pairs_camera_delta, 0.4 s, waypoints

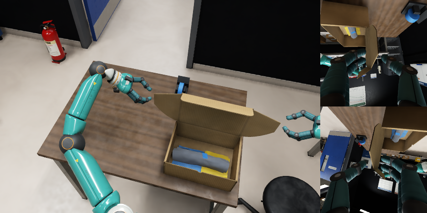R 505 68 1009, -72 -6 69, -38 87 -32, 34, tips 0 -26 145, 12 25 146, -12 25 146. L -54 -56 1120, 80 37 47, 11 -86 49, 35, tips 0 27 145, 12 -25 147, -12 -26 147. Base. Camera 1184, 1 -60 -80

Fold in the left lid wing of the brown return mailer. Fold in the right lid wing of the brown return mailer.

R: position x=+10 y=+3 z=+20 rotation rx=-7.6 ry=+2.0 rz=+3.4 grip=+1 thumb thumb_x=+0 thumb_y=+0 thumb_z=+0 index index_x=+0 index_y=+0 index_z=+0 middle middle_x=+0 middle_y=+0 middle_z=+1 | L: position x=+2 y=-3 z=+2 rotation rx=+0.9 ry=+0.0 rz=-1.8 grip=-1 thumb thumb_x=+0 thumb_y=+0 thumb_z=+0 index index_x=+0 index_y=+1 index_z=-1 middle middle_x=+0 middle_y=+0 middle_z=+0 | base forward=+0 left=+0 turn_left=+0.0
